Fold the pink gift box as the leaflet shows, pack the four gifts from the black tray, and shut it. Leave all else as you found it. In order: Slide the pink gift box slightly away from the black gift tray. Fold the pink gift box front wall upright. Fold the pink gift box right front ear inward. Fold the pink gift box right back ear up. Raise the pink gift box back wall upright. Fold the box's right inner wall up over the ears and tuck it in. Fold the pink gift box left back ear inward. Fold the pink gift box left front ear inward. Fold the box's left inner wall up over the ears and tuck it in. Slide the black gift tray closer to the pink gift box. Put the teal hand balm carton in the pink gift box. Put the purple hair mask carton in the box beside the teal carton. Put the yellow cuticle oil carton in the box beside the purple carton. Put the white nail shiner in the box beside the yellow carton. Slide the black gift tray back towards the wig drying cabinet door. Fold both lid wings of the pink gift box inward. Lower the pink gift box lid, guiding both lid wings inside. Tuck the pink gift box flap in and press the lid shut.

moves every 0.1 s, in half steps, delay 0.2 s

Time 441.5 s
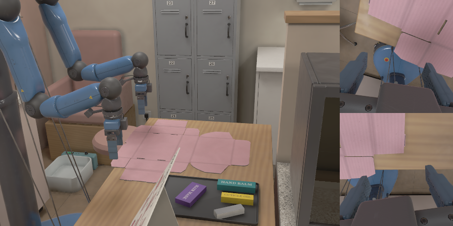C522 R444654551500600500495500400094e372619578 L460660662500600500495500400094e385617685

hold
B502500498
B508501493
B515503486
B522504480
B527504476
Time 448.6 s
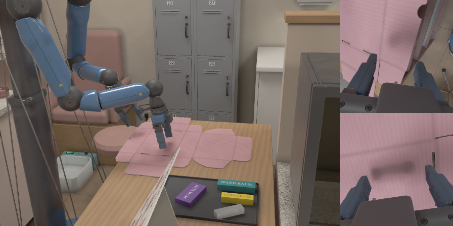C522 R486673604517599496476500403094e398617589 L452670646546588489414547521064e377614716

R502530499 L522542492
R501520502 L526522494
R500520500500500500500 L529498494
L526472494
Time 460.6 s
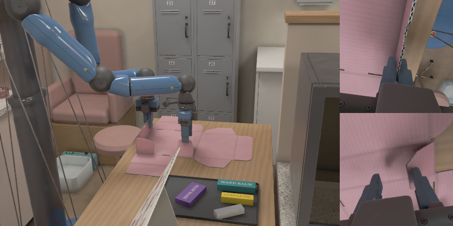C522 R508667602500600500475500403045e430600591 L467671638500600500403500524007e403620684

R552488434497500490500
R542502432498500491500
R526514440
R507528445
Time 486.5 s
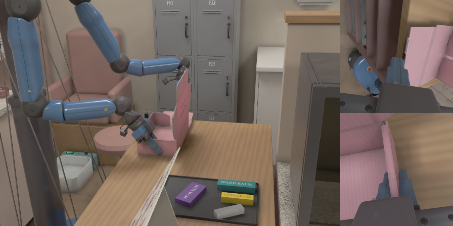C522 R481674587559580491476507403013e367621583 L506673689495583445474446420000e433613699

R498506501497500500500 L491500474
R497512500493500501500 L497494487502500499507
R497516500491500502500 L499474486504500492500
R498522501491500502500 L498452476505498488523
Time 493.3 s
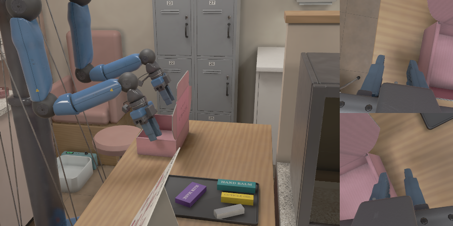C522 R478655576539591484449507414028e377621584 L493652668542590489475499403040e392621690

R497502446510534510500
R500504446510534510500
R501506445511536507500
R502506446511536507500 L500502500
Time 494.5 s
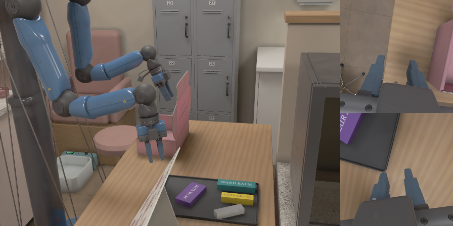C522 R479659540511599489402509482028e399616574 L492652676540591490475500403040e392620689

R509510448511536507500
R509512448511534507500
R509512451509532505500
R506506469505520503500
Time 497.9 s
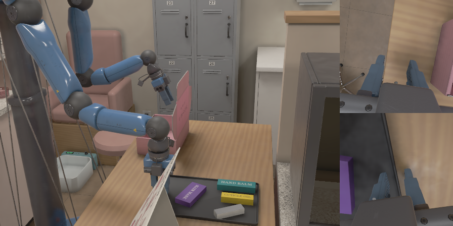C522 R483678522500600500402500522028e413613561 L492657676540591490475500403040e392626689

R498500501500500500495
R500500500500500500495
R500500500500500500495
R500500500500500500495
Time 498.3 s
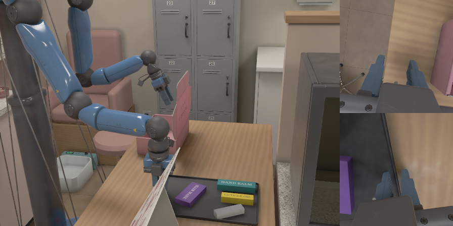C522 R483679522500600500402500522016e413613561 L492657676540591490475500403040e392626689

R500500500500500500496
R500498500500500500497
R500498500500500500497
hold
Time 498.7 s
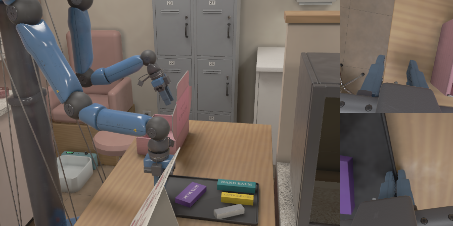C522 R483679522500600500402500522005e413613561 L492657676540591490475500403040e392626689

hold
hold
R472500507500500500497
R443500513
R432500515
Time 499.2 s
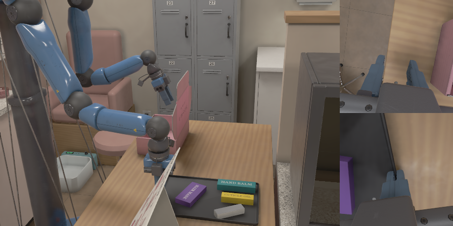C522 R482678522500600500403500522004e413613561 L492657676540591490475500403040e392626689

R433500516500500500504 L497498500
R433500516
R435500515
R436500514
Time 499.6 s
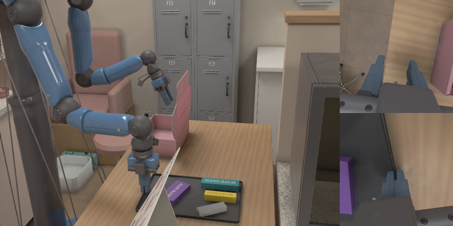C522 R468679526501600500403501522003e401620567 L492657676540591490475500403040e392626689

R437500515
R436500516
R435500515
R435500515
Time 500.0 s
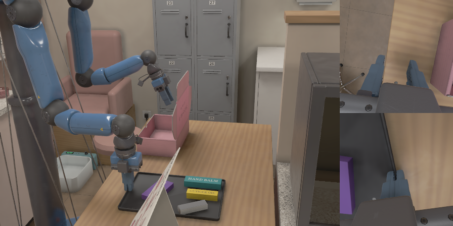C522 R454679529500600500403500522004e389624573 L492657676539591490475500403040e392626689

R439500514
R464500509
R490500503
hold
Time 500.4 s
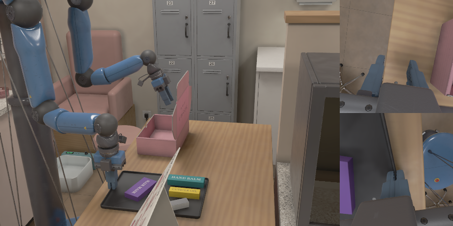C522 R440679532500600500403500522004e377626580 L492657676540591490475500403040e392626689

hold
hold
R500500500500500500520
hold
hold
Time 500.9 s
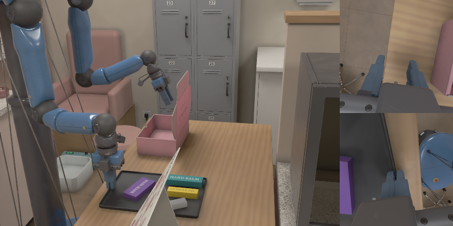C522 R440679533500600500403500522004e376626581 L492657676540591490475500403040e392626689

hold
hold
hold
R500492500500500500505
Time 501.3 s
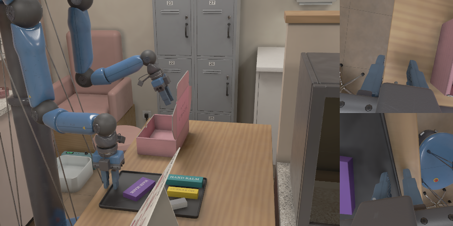C522 R440679533500600500403500522024e376626581 L492657676540591490475500403040e392626689

R503458500
R510428500500496500529
R523442499500484500500
R535470502500470500500
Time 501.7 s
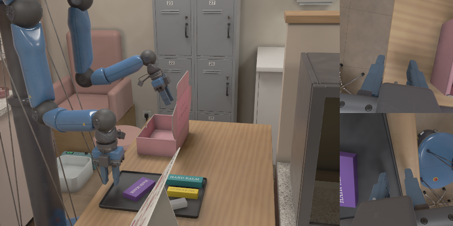C522 R440672533500600500402500522035e377626581 L492657676540591490475500403040e392626689

R545486502500464500500
R548490502500464500500
R551490502500462500500
R551490502500462500500
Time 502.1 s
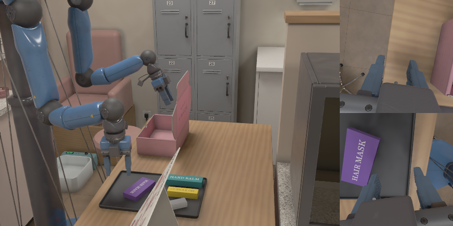C522 R449666533500600500400500500058e383625577 L492657676540591490475500403040e392626689

R551490502500464500500
R551492502500464500500
R550492501500462500500
R548492502500462500500
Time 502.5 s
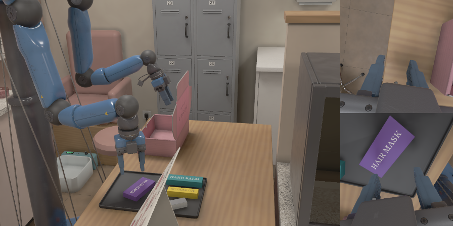C522 R460664533500600500404500471058e392623573 L492657676540591490475500403040e392626689

R549494503500464500500
R551494502500464500500
R551494502502464499500
R550496501502464499500
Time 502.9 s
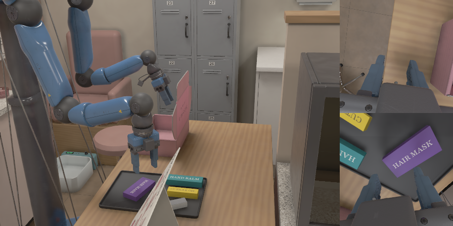C522 R471662534499600500416499445058e401620569 L492657676540591490475500403040e392626689

R551498502499464498500
R551498502499462498500
R551498502500462500500
R551498502500464500500
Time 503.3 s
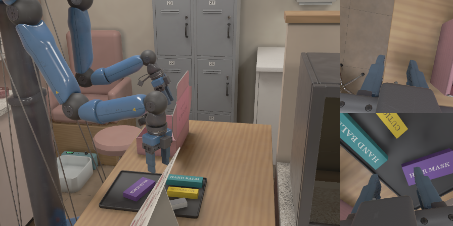C522 R483662534500600500435500424058e410616567 L492657676540591490475500403040e392626689

R551498502500464500500
R550500501500464500500
R551500502500464497500
R547498503500466497500
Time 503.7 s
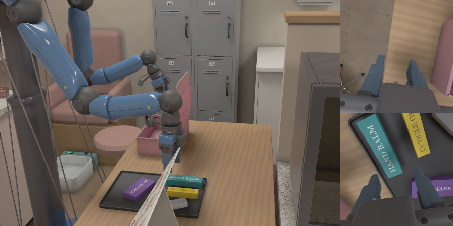C522 R494662534499600500460500409058e419611565 L492657676540591490475500403040e392626689

R527498501500478500500
hold
hold
hold
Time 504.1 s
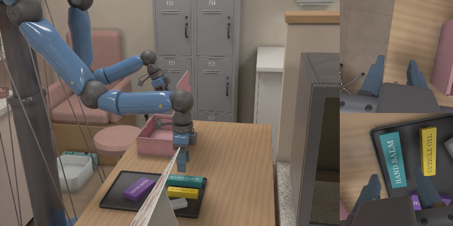C522 R502662534500600500479500402058e427605563 L492657676540591490475500403040e392626689

hold
R500500500
hold
hold
R499498498
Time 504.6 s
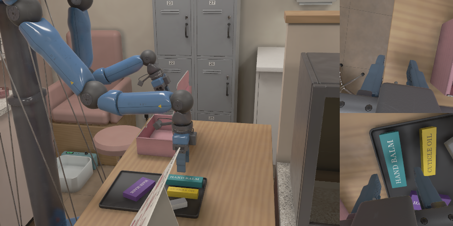C522 R502662534500600500479500402058e427605563 L492657676540591490475500403040e392626689

hold
hold
R500522503
R501544507
R502550506
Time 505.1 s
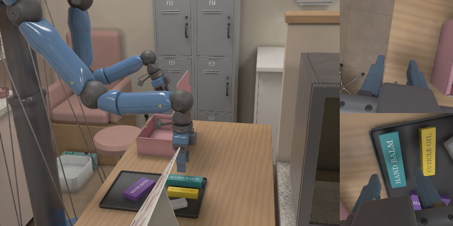C522 R502662534500600500479500402058e427605563 L492657676540591490475500403040e392626689

R503546503500502500500
R500540503
R500534503
R500520500
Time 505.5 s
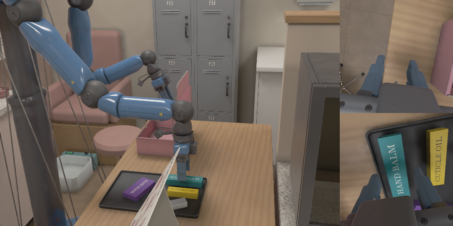C522 R502672535499600500478500402058e428604563 L492657676540591490475500403040e392626689

hold
R500498500
R500498500500500500497
hold
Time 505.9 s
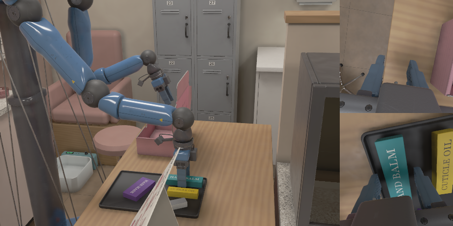C522 R502677535500600500478500403058e429604563 L492657676540591490475500403040e392626689

hold
R500500500500500500497
hold
R500498500500500500497
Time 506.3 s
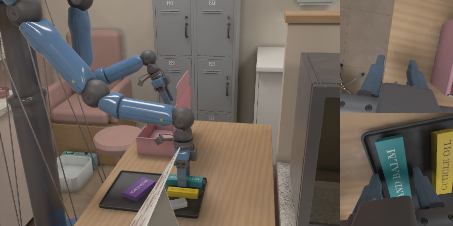C522 R502677535499600500478500402051e429604563 L492657676540591490475500403040e392626689

hold
R500498500500500500497
hold
R498500501500500500497
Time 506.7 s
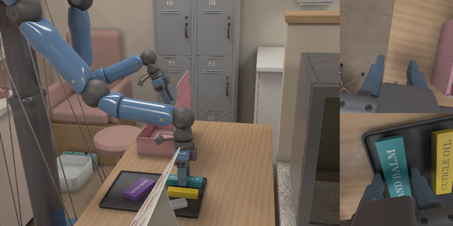C522 R502677535499600500478500402045e429604563 L492657676540591490475500403040e392626689

hold
R500500500500500500497
hold
R500500500499500498497
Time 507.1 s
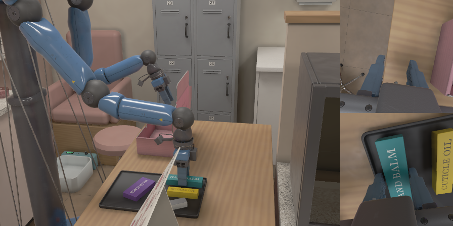C522 R502677536499600500478500402039e429604563 L492657676540591490475500403040e392626689

hold
R498500501500500500497
R500498500
hold
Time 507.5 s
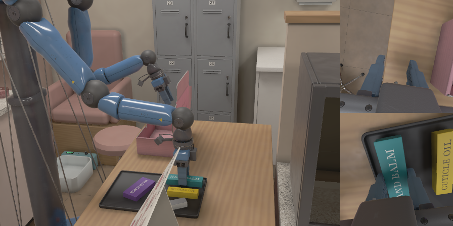C522 R502677536500600500478500403036e428604563 L492657676540591490475500403040e392626689

R500492500
R500456500
R500424500
R498442501
R496480501
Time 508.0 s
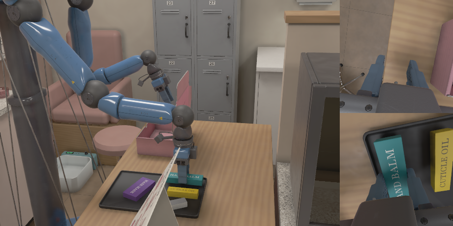C522 R502673535500600500478500403035e428604563 L492657676540591490475500403040e392626689

hold
R502500499
R495498504
R462488526
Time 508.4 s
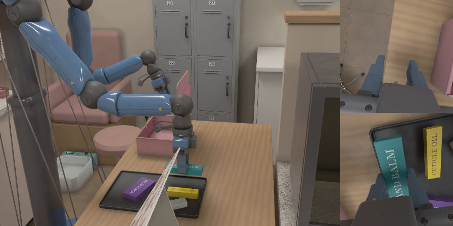C522 R502665536500600500478500403035e427605564 L492657676540591490475500403040e392626689

R427478550
R410474561
R409472562
R411474565502502499500
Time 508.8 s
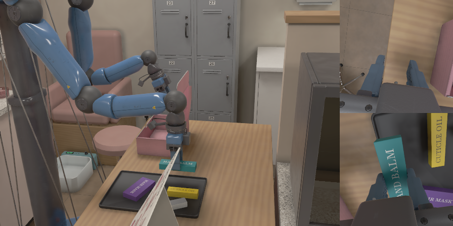C522 R494663541500600500478500403035e419612568 L492657676539591490475500403040e392626689

R418476567502502499500
R436480573499500496500
R455484581498500491500
R478488593501502492500
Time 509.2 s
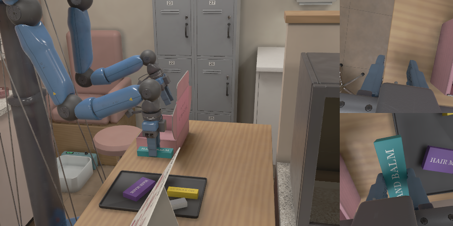C522 R475657555502600500477500403035e401621576 L492657676540591490475500403040e392626689

R498492605
R516496608503500500500
R531498607504500502500
R540500605504502505500
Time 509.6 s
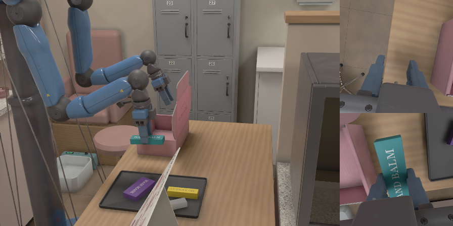C522 R470654575507600499476501403035e391624582 L492657676540591490475500403040e392626689

R540500605502502509500
R538498606499500508500
R538498606501500507500
R538498606
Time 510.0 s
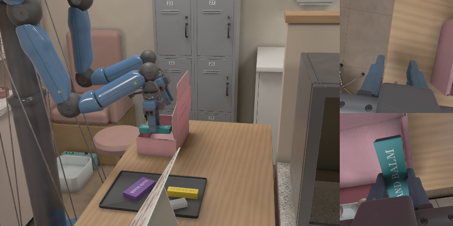C522 R477655599503600500475501403035e400622588 L492657676540591490475500403040e392626689

R537498604
R537502602500502500500
R535510596
R524536563
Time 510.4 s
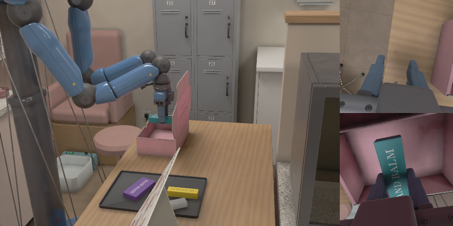C522 R485654622500600500475500403035e412616597 L492657676540591490475500403040e392626689

R510564525
R503580503
R500582497
R499562498
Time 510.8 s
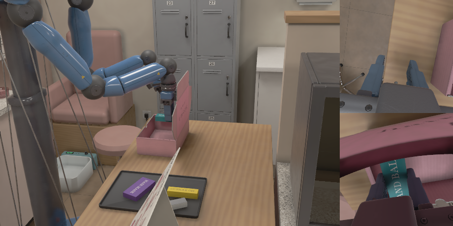C522 R491662636499600499474499403035e418611604 L492657676540591490475500403040e392626689

R499536498502500499508
R500516500
hold
R500500500
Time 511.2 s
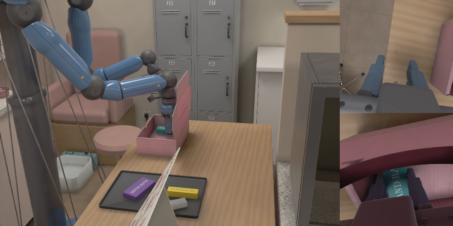C522 R491676636500600500474500403035e418611604 L492657676540591490475500403040e392626689

hold
hold
hold
hold
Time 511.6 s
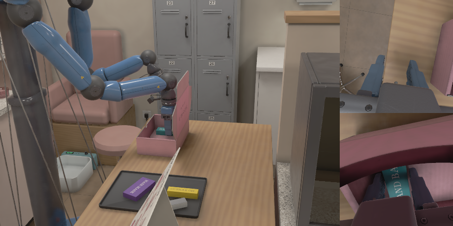C522 R491677636500600500474500403043e418611604 L492657676540591490475500403040e392626689

R498454501
R496412501
R495402497
R490412488498498501534
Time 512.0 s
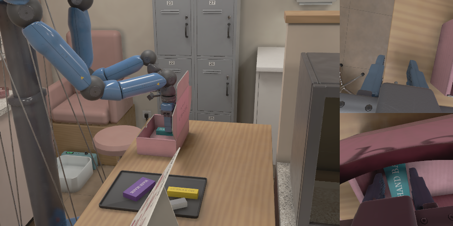C522 R491670636500600500474500403043e417612604 L492657676539591490475500403040e392626689

R484442461498488501500
R477476431500476500500
R470494410500470500500
R468498402500468500500
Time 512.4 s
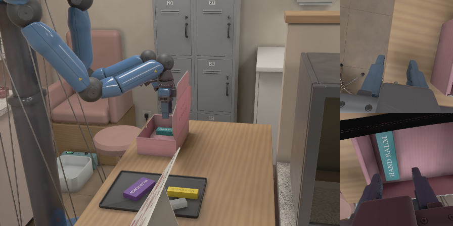C522 R488655630500600500481500402059e416613602 L492657676540591490475500403040e392626689

R467500400500466497500
R467500403499466496500
R468500405498468494500
R470500403498468494500
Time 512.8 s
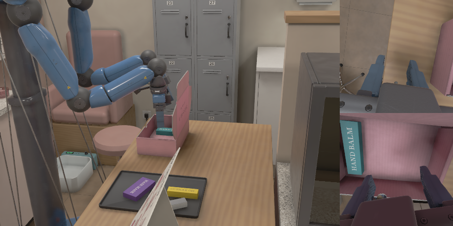C522 R481654609502600501506501400077e407619592 L492657676540591490475500403040e392626689

R473504401497468497500
R476506401496468501500
R477508400496468501500
R480510400497468503500
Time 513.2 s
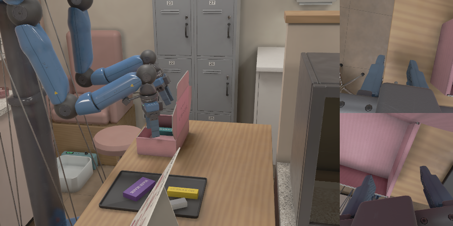C522 R474655587505600501530499405077e396623585 L492657676540591490475500403040e392626689

R483510400495468504500
R484512399497468505500
R487514399499468506500
R487516399499468506500
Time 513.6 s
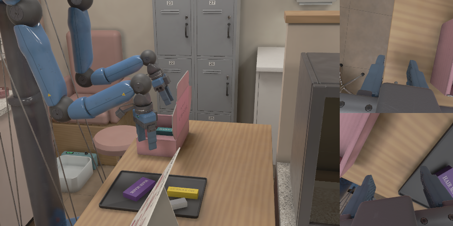C522 R470657565503600500553498415077e393624580 L492657676540591490475500403040e392626689

R489516398498466504500
R487514399498466501500
R488514401499468498500
R488514409497472500500
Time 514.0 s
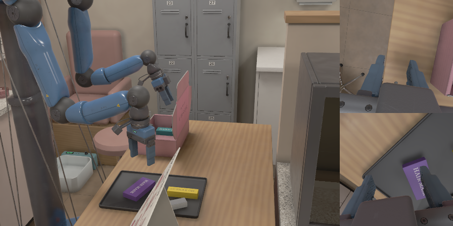C522 R467661542500600501573501431077e396623574 L492657676540591490475500403040e392626689

R493506444497482500500
hold
hold
hold
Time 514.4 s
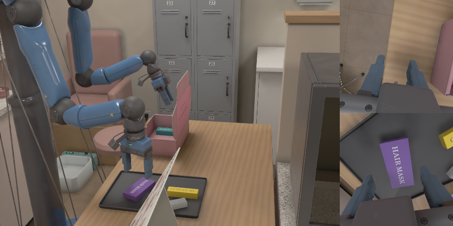C522 R464663527500600500583500445077e398621568 L492657676540591490475500403040e392626689

hold
R500500500
R500512497
R499534496
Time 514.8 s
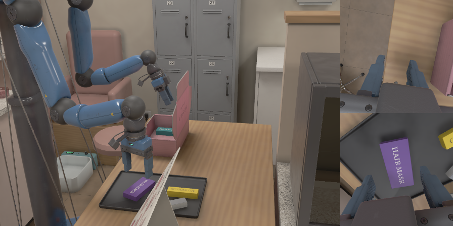C522 R464663527500600500583500445077e398621568 L492657676540591490475500403040e392626689

R499546496
R499548496
R500544497
R499538498
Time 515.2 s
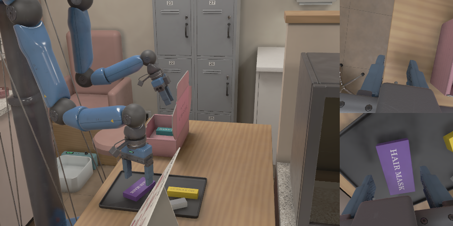C522 R464670526500600500583500445077e397621568 L492657676540591490475500403040e392626689

R500528500
hold
hold
R498498501500500500497
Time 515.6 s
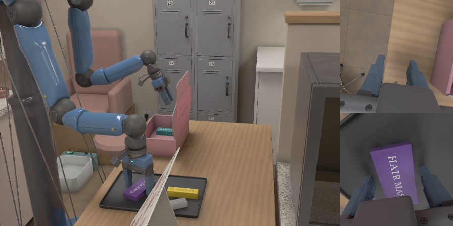C522 R464678526500600500583500444077e397621569 L492657676540591490475500403040e392626689

R498500501
hold
R500500500500500500497
hold
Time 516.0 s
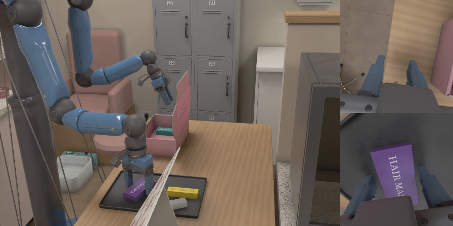C522 R464678526500600500583500444074e397622569 L492657676540591490475500403040e392626689

R500498500500500500497
hold
R500500500500500500497
hold
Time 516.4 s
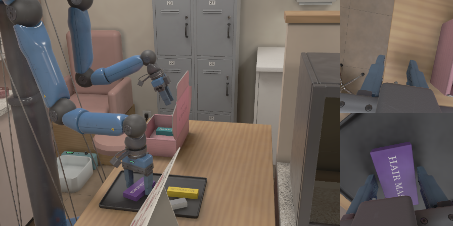C522 R464678526500600500583500444068e397621569 L492657676540591490475500403040e392626689

R500500500500500500497
hold
R499498498500500500497
hold
